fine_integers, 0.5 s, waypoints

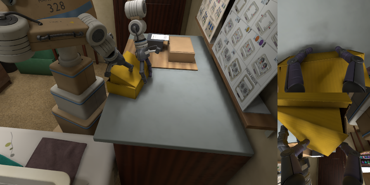R 367 -26 102, -9 59 -80, -99 -11 4, 70, tips 0 -48 144, 0 39 146. L 484 26 50, 33 -19 -93, 8 -97 22, 64, tips 0 41 146, 0 -40 147. Base. Camera 727 -579 535, -32 67 -67, 90 44 1
36747,-2550,10187,-19618,17852,6934,7024,0,-4783,14430,0,3900,14588,48377,2648,4996,28872,1717,4757,6373,0,4060,14582,0,-3973,14656,0,0,0

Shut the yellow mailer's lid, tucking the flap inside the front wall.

35988,-2740,8615,-19872,17997,6545,5525,0,-2727,14424,0,2495,14482,48475,2659,4967,28870,1713,4736,6345,0,4011,14646,0,-4018,14664,0,4,0
